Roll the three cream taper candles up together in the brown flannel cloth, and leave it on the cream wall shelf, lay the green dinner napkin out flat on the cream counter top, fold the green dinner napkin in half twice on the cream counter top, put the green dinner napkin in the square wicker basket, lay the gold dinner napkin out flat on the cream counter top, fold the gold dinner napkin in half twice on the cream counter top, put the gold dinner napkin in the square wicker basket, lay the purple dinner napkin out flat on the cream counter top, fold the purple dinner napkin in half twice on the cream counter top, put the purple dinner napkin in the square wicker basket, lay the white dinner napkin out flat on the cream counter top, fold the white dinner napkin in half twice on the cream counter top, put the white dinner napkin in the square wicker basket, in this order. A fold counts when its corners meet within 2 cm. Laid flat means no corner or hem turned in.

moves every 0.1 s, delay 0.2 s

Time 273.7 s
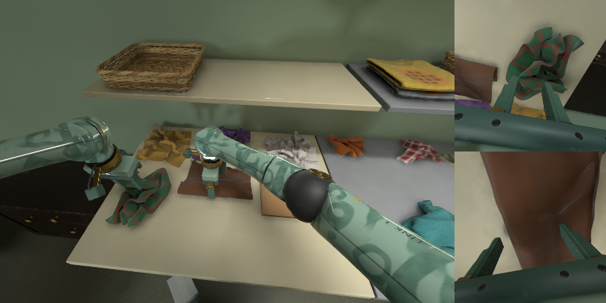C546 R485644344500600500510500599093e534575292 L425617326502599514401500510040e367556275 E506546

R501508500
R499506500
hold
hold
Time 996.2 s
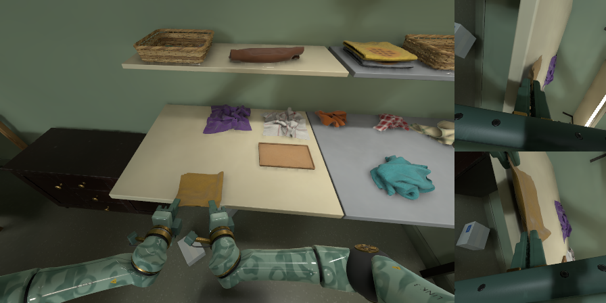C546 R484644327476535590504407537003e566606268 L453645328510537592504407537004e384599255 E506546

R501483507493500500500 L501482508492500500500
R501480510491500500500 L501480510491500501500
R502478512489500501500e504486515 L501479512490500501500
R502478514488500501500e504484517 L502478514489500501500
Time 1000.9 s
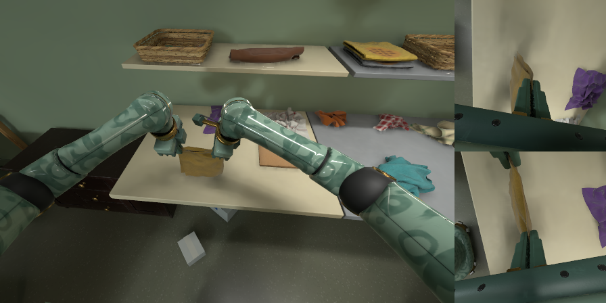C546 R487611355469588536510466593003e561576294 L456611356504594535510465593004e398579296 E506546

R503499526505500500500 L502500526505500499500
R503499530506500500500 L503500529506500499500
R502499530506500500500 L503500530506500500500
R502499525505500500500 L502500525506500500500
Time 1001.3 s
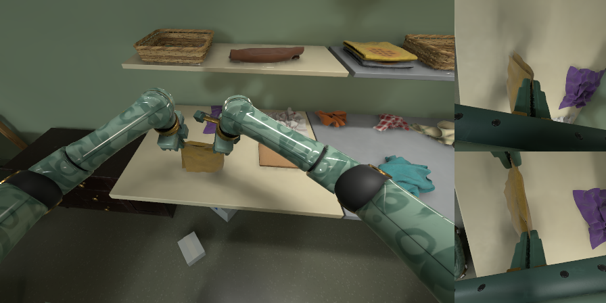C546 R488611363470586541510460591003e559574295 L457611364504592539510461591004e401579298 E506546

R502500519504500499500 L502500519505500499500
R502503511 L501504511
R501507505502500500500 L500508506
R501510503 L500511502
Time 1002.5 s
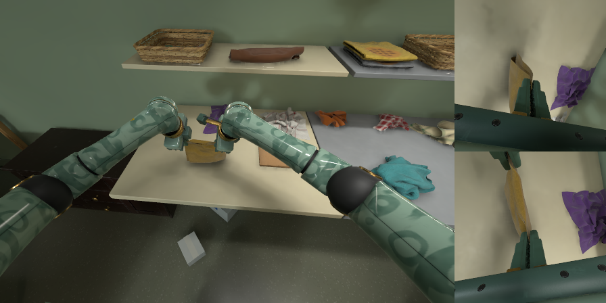C546 R488617370471583548509453588003e556577294 L457618371505588547509453588004e403583297 E506546

R499506485 L499506485501500500500
R499507487501500500500 L499508487
R499509488502500500500 L499509488501500500500
R499511488 L499510488502500500500
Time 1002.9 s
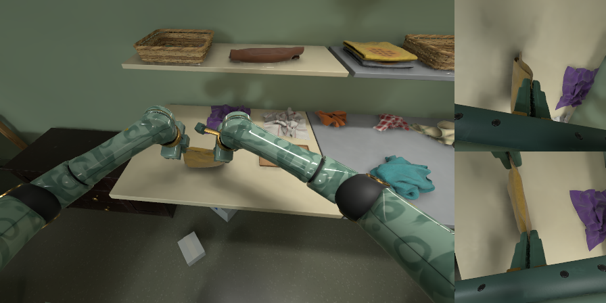C546 R488619363471583548509452587003e561580292 L457620364505588548509452587004e399585293 E506546

R499511488501500500500 L499512488
R499513488502500500500 L499513488501500500500
R499514488 L499514488502500500500
R498516487501500500500 L499516488
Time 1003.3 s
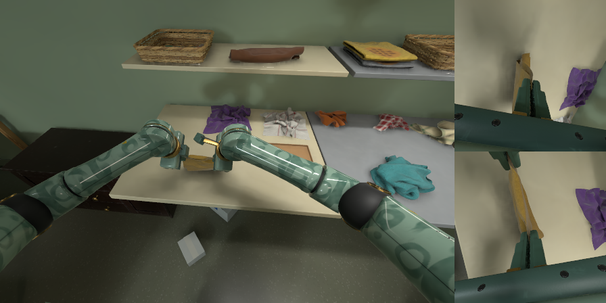C546 R487623358471582550509450586003e563584290 L456624359506587549509450586004e396587289 E506546

R498518488502500500500 L499518488501500500500
R499519488 L499519488502500500500
R500519488501500500500 L499520488
R499520488502500499500 L499521488502500500500
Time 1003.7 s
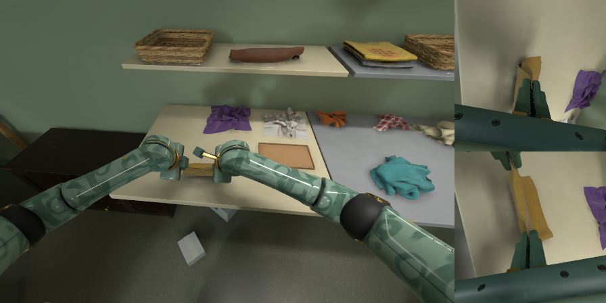C546 R486630353471580552509448585003e564589286 L456631354506586551509448585004e394590284 E506546

R499521488503500500500 L499521488502500500500
R499520488 L499520488502500500500
R499517488502500500500 L499517489503500500500
R499513489 L499513488
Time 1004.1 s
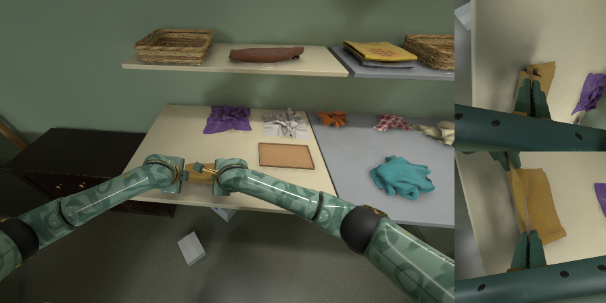C546 R486639348471579554509446583003e564594282 L455640349506584554509446584004e392594279 E506546

R499509489502500500500 L499509488501500499500
R499506490 L499506491501499499500
R499503493501500500500 L499505493
R500502497
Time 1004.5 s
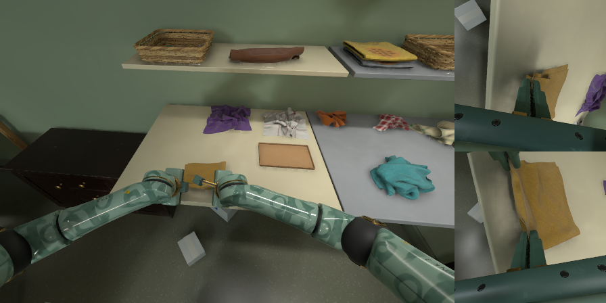C546 R486646343471577556509443582003e565598279 L455646344506582556509443582004e391596274 E506546

hold
hold
hold
hold
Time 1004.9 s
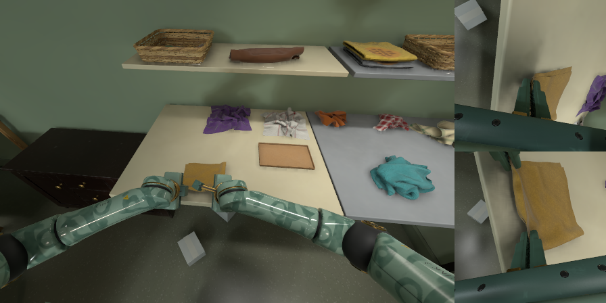C546 R485647341471577557509443581003e565599277 L454647342506582557508443582004e390596273 E506546

R500499499500500500509 L500499500500500500510
R500497499500500500521 L500498499500500500520
R500496499 L499496499
R500494499500500500503 L499494498500500500503
R500492495 L500493495
R499491490499500500503 L500491490499500500503
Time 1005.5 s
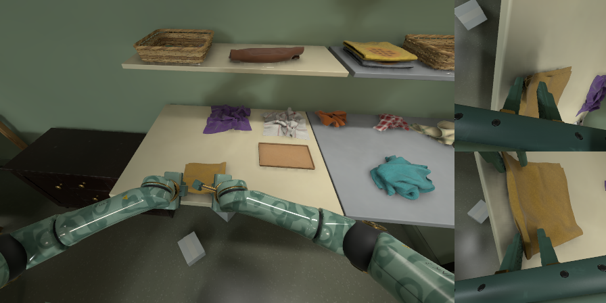C546 R485646341471577557509443581024e565599277 L454647342506582557508443582024e390596273 E506546

R499489488 L499489488
R499487489499500500507 L499487489499500501507
R499485494 L499485495
R500482500499500500506 L500482500499500500507
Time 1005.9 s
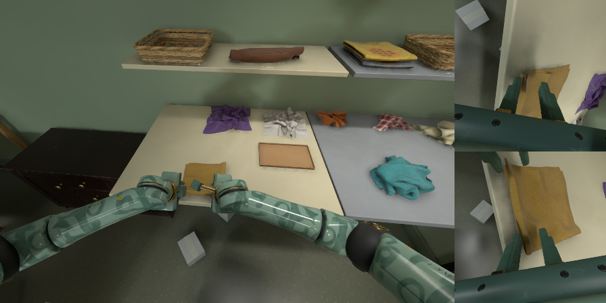C546 R485642338471577556509443582030e566599277 L454643338506582556508443582030e388595272 E506546

R500479504e500491510 L501480503
R500480505499500500507 L501479504499500500506
R501483506 L501483506
R500488507499500500510 L501488508499501500510
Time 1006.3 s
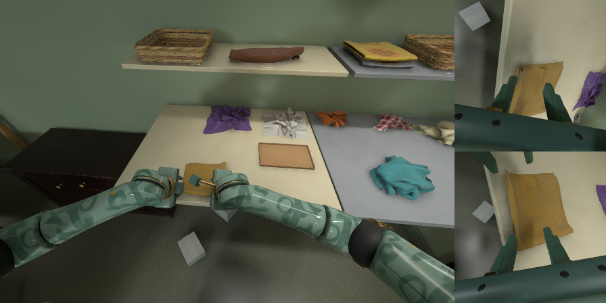C546 R485634337471578555509444583043e567597279 L454635338506583555508444583044e387593273 E506546

R499494512500500500500 L501494513499501499500
R498498518501500500510 L501498518499502497510
R497500527502500499500 L501500526499502496500
R496501534503500499510 L501501533499502496510
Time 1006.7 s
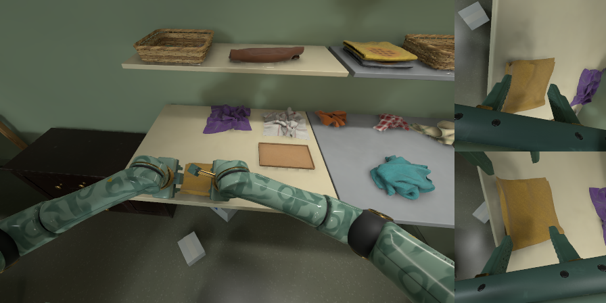C546 R485629340471579555509445583060e566594282 L454630342507584554509445583060e388592277 E506546

R494502538 L501501539500503496500
R493501541502500500510 L501502541500504495510
R492501543503500500500 L501502542500503495500
R492501542503500500510 L501501541500503495510
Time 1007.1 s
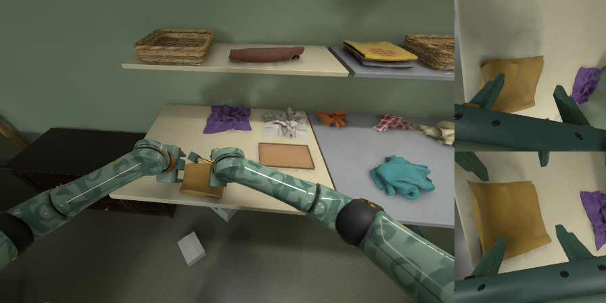C546 R483630354472577557508443582080e560590286 L455631355513584552509446584080e391590282 E506546

R494501537503500500500 L500501537500503496500
R495500532503500501510 L500500532500502496510
R496500524 L501500523500502496500
R497500515502500500500 L501500515500502497500
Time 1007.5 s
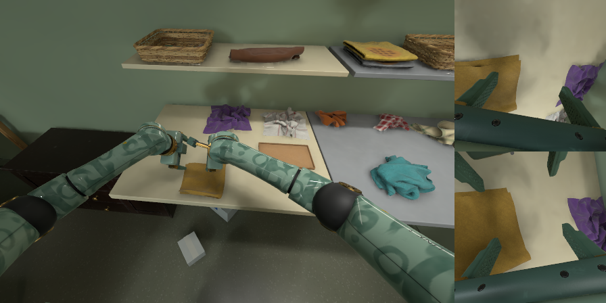C546 R480631372472576559508440580100e548582291 L455632373521584551509447584100e398588289 E506546

R498499507 L500500507
hold
L500499499
hold
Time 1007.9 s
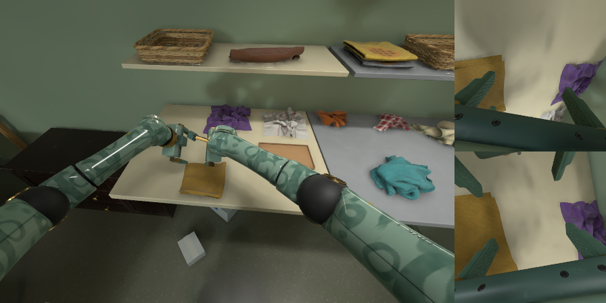C546 R479631380472574561508438578110e541578292 L456632380526583549509447584110e402587293 E506546

hold
hold
L500500499
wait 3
R500504500 L499506500
R501510500 L499512501
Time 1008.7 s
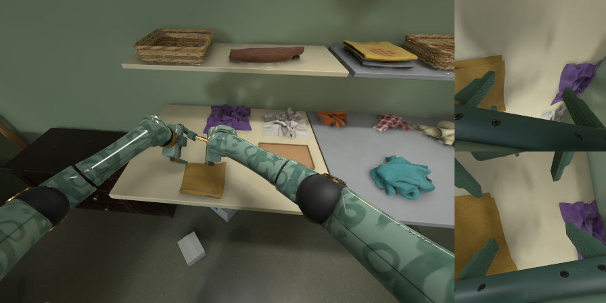C546 R479631380472574561508438578110e541578292 L456632380526583550509447584110e402587293 E506546

R500513501 L499515501
R500514501 L499515501
R500512500 L500513501
R500509499 L500509500
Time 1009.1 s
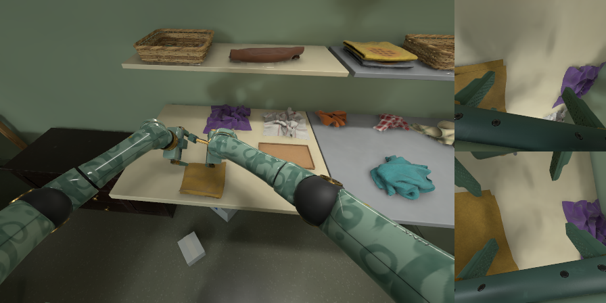C546 R479634380472574561508438578110e539579291 L455637381526583549509447584110e403588292 E506546

R500505499 L500505499
R500503499 L500503499
L500502500
R500501500
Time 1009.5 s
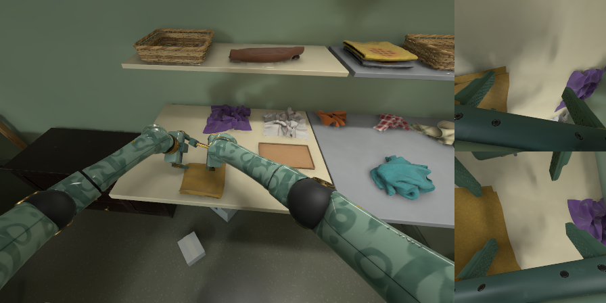C546 R479639380472574561508438578110e536579290 L455641381526583550509447584110e404590292 E506546

hold
hold
L501500500
L502500500
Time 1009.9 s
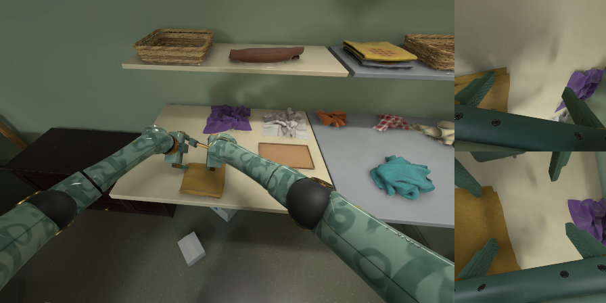C546 R479639381472574561508438578109e535579290 L455642381526583549509447584110e404590292 E506546

L503500500
L504500500
L505500500
L505500500
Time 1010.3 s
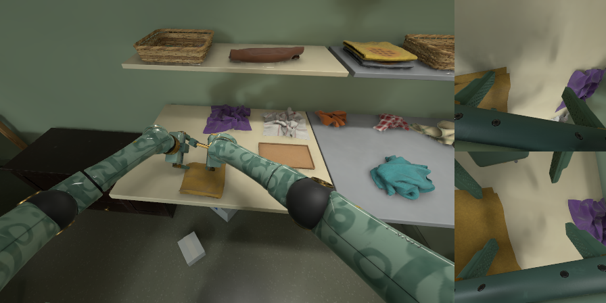C546 R479639381472574561508438578109e535579290 L456641381526583549509447584110e405590292 E506546

hold
L502500500
hold
hold
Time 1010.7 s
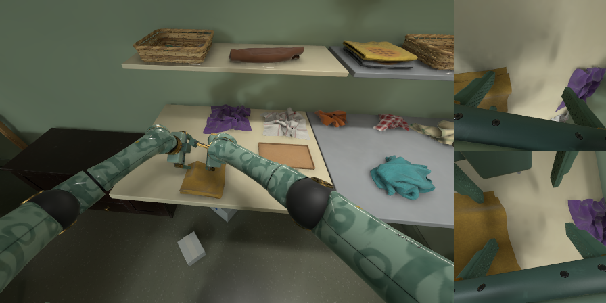C546 R479639381472574561508438578109e535579290 L457641381526583549509447584110e406590293 E506546

hold
L501501500500497505500
L501502501501494509500
L501501501501493511500
L500501501501492512500
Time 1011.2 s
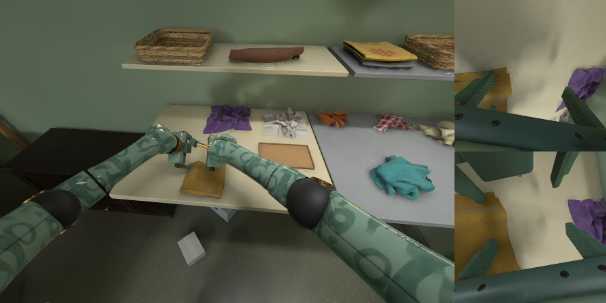C546 R479639381472574561508438578109e535579290 L458642381523584550509447584110e407590293 E506546

L500501501502493510500
L500501500501496507500
R501500500 L500501500501498504500
hold
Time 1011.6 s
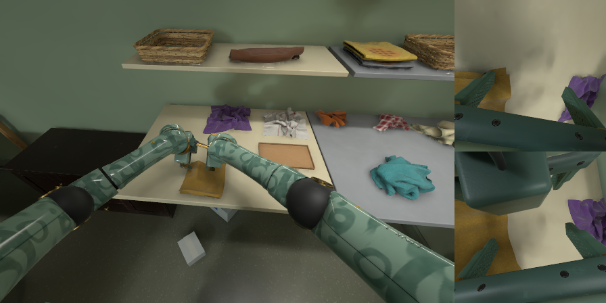C546 R479639381472574561508438578110e535579290 L458642381504585553509447584110e412590295 E506546

R502501500
R503501500
R504500500
R504500499
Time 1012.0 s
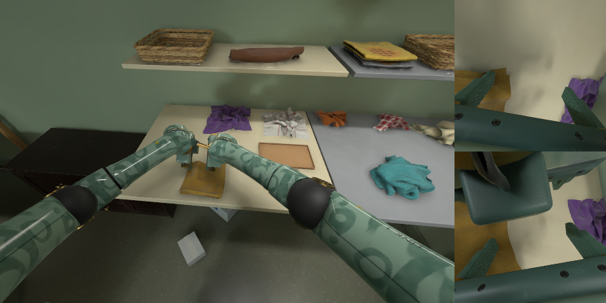C546 R479639381472574561508438578110e536579290 L458641381500585553509447584110e414591296 E506546

R504501499
R504501500
R504500500
R504501500
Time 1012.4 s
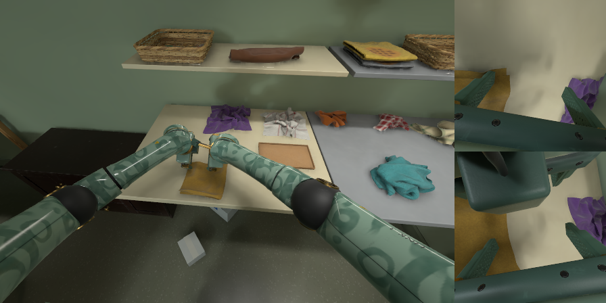C546 R481639380472574561508438578110e538580291 L458641381500585553509447584110e414591296 E506546

R503501500
R503500500
R503501500
hold
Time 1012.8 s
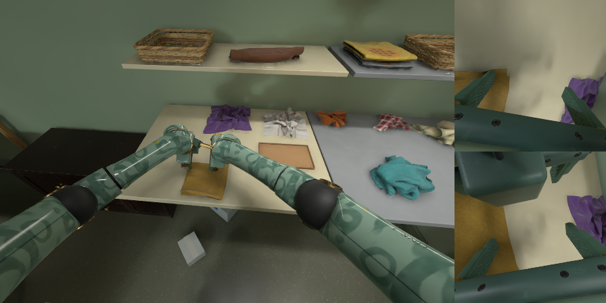C546 R482639380472574561508438578110e540581291 L458641381500585553509447584110e414591296 E506546

hold
R501498500 L499499500
R501495500 L499496500
R500491500 L499492501
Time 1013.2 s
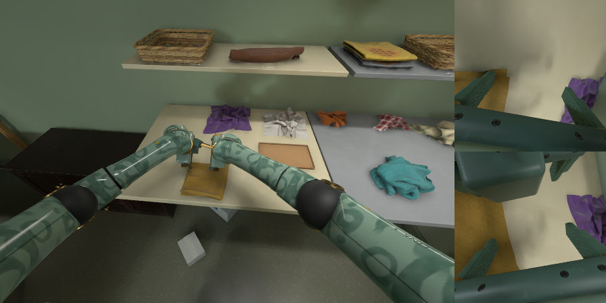C546 R483639380472574561508438578110e541581291 L458641381500585553509447584110e414591296 E506546

R500489499 L500489500
R502488494498500500500 L500488497500500499500
R504489488496500500500e517500503 L499488494499501499500
R506491482495500500500e522502501 L499488490498501498500
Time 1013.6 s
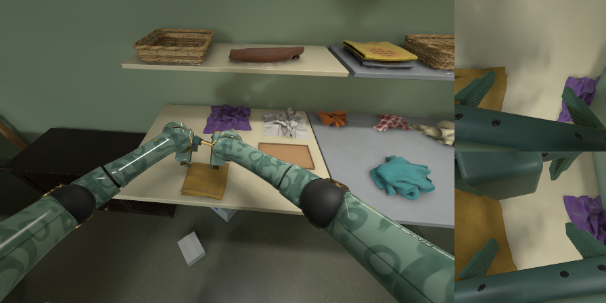C546 R483635380472574561508438578110e543581291 L458638381501585553509447584110e413590296 E506546

R508491479495500500500 L498489488498501498500
R507492480495500501500 L498491490498502498500
R505495484496500501500 L499494492
R502498491497500500500 L500497496499501499500
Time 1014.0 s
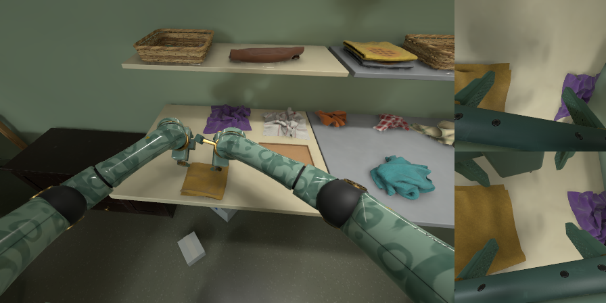C546 R486631372472578556509444582110e552582291 L457633377504586551509449585110e409589295 E506546

hold
hold
hold
R500500491 L499499489
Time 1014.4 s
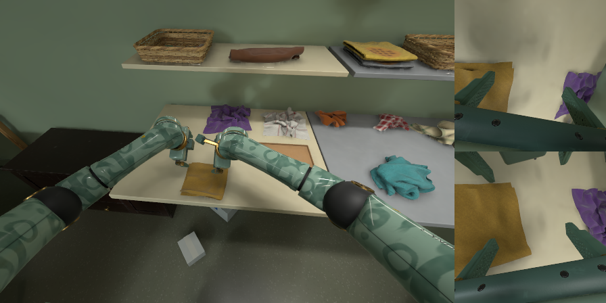C546 R487630369472580553509447584110e555583291 L457632376506586550509449586110e407589294 E506546

R500500480 L498500477
R499500467 L498500464
R499501459 L497501455
R498502456 L497502451
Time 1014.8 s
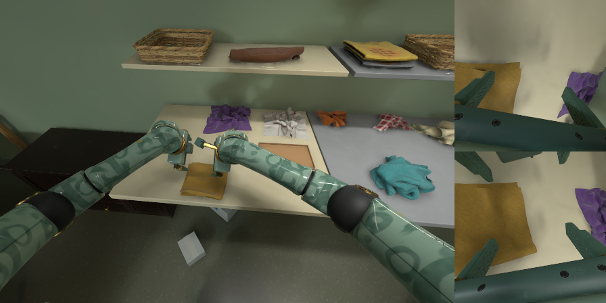C546 R486630363472580553509447584110e557585290 L457632369505586550509449586110e404590292 E506546

R498502457 L497502452499499500500
R499503459499500500500 L497504456
R500505462498500500500 L497505459498500500500
R499508464496500501500 L498507461
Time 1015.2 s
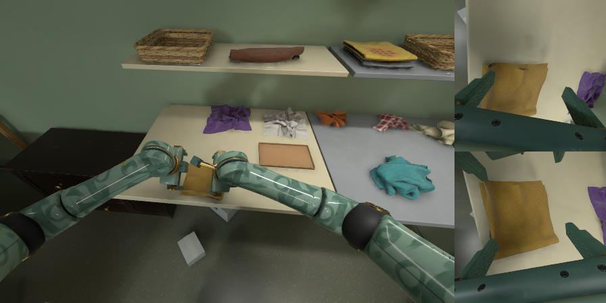C546 R485631345471580553509447584110e564592284 L455633349505586550509449586110e394593282 E506546

R499510467496500501500 L498509463498500500500
R499511474496500500500 L499510471498500501500
R500512482497500500500 L499511481498500501500
R500515491497500500500e502502497 L500515491497500500500
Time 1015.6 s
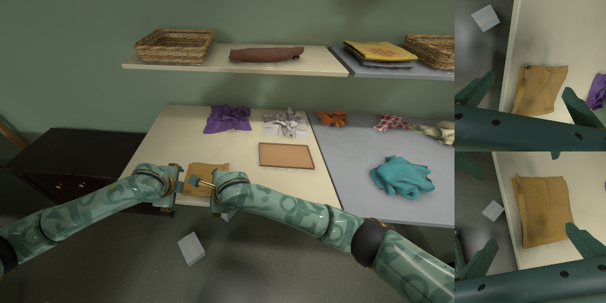C546 R485635330471582550509451586110e568597278 L454636333505587549509451587110e388594274 E506546

R500517499 L500517499
R500519504498500500500 L500519503498500500500
R500520504498499500500 L501520504
R501516504498500500500 L501516503498500500500
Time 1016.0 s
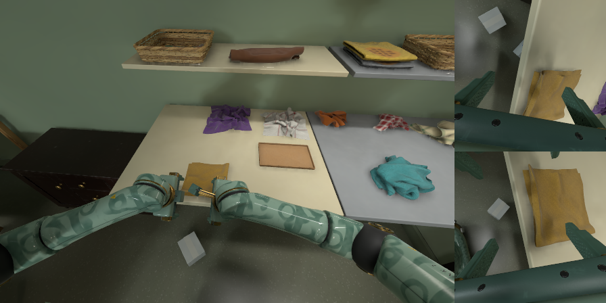C546 R485642328471583547510454588110e568599276 L454643330505589546509454588110e387595271 E506546

R501511503 L500511502
R500505501 L500505502
hold
hold
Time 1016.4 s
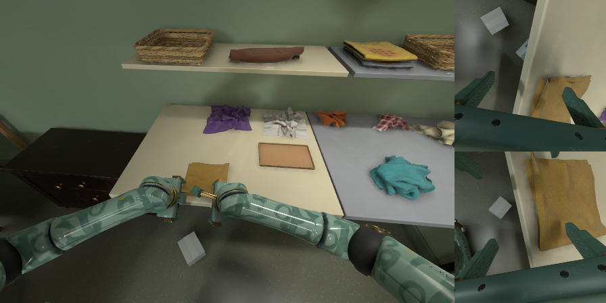C546 R485648329471584545510456589110e567600276 L454649332505590544509456589110e389597271 E506546

hold
hold
R501503501503500500500 L500503500503500500500
R501507502507500500500 L501507501507500500500
R501511503509500499500 L501510502509500499500
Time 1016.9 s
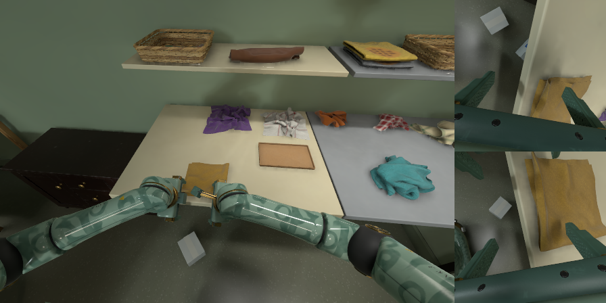C546 R485648329471584545510455589110e567600276 L454649332505589544509455589110e389597271 E506546

R501513504510500499500 L502512502510500499500
R501513505510500499500 L501514502510500499500
R501512504509500499500 L501513501510500499500
R501510502507500500500 L500510500507500499500
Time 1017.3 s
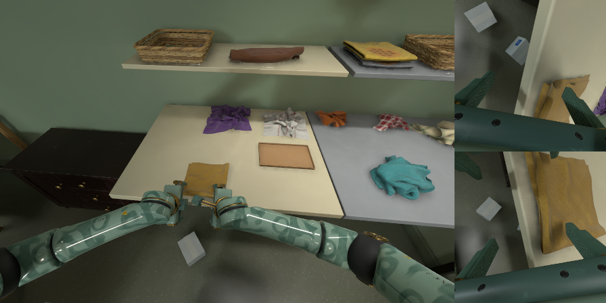C546 R485653331472578556509444582110e567602273 L455654333506583556509444582110e389599267 E506546

R500508500505500500500 L500508500504500500500
R500506500 L500506501503500500500
R500504501502500500500 L500504501
L500502500
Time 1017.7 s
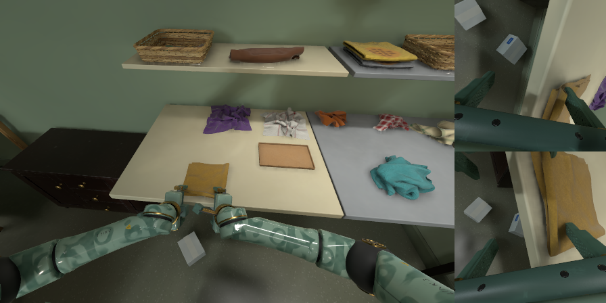C546 R486657332473573563508436577110e566605270 L455659333507577563508437577110e390601264 E506546

L500502500500500500500
hold
hold
R500502500503500500500 L500502500502500500500
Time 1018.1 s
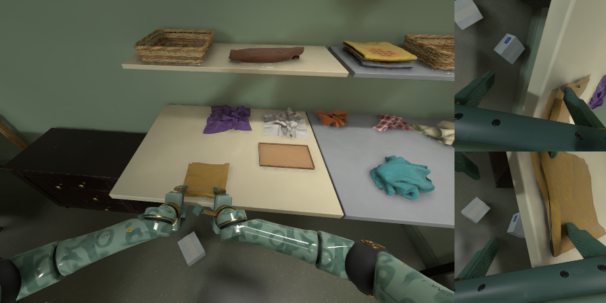C546 R486658332473572564508435576110e566605270 L455659334507576565508435575110e390601263 E506546

R500503500507500500500 L500503500506500499500
R500503499510500499500 L500504498509500499500
R500504498511500499500 L500505497511500499500
R499505497512500499500 L499505497511500499500
